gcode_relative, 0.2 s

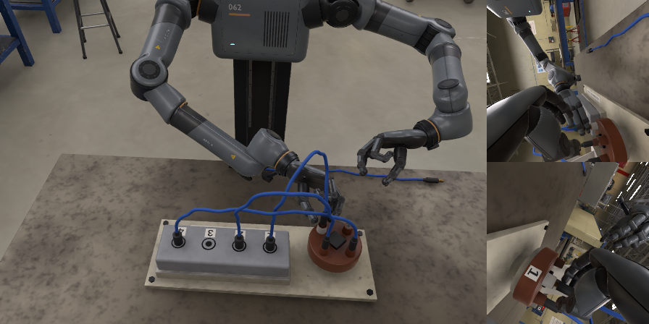R 619 193 132, 95 22 -23, -23 97 0, 23, tips 17 27 124, 25 67 125, 6 66 125, -13 40 68. L 522 311 181, 77 -39 -50, 36 92 -15, 37, tips 16 -20 123, 26 -73 125, 6 -73 125, -13 -40 67. Base. Camera 1186 77 856, -70 -8 -71, -11 99 0

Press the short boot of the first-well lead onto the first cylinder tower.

T1 G91 G1 X-0.3 Y0.2 Z-0.6 A0.0 B0.0 C0.0 S23.1
T2 G91 G1 X0.0 Y0.0 Z0.0 A0.0 B0.0 C0.0 S37.5
